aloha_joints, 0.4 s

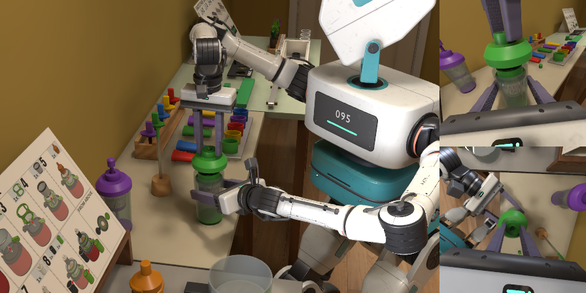R joints 125 39 -101 98 -62 99 -159, 430 -183 975, 0 0 -100, 60 -80 0, 38. L joints 84 22 -101 98 132 -13 128, 433 -186 854, 3 -94 -34, -100 -3 0, 78. Torso joints 215. Base. Camera 1133 820 1663, -52 -70 -49, -80 60 -1
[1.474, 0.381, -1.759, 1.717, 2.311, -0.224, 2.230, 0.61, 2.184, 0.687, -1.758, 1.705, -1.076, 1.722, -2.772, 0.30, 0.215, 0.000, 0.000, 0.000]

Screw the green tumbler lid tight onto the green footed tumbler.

[1.476, 0.381, -1.760, 1.717, 2.312, -0.225, 2.233, 0.55, 2.172, 0.689, -1.762, 1.713, -1.093, 1.704, -2.769, 0.24, 0.215, 0.000, 0.000, 0.000]
